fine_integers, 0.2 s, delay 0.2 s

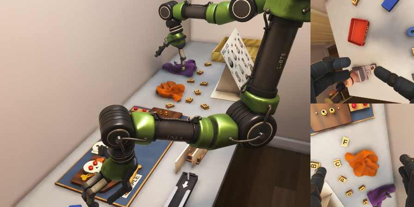R 739 -132 238, 31 4 -95, 94 12 31, 126, tips 0 -75 146, 12 74 147, -12 74 147. L 331 620 196, 19 50 -84, -9 -85 -53, 36, tips 0 27 129, 12 -26 130, -12 -26 130. Base. Camera -184 930 815, 61 -62 -50, -73 -68 -4
73886,-13189,23824,19303,21819,3423,12610,0,-7485,14559,1151,7364,14674,-1151,7364,14674,33113,62000,19551,-25809,1884,-2100,3621,0,2715,12910,1151,-2616,13038,-1151,-2616,13038,0,0,0

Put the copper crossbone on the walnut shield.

73879,-13208,23804,19308,21818,3422,12610,0,-7483,14560,1152,7361,14675,-1151,7361,14675,35597,55762,19874,-28266,-8307,-3098,2541,0,2046,12858,1152,-2095,13003,-1151,-2095,13003,1,-1,0
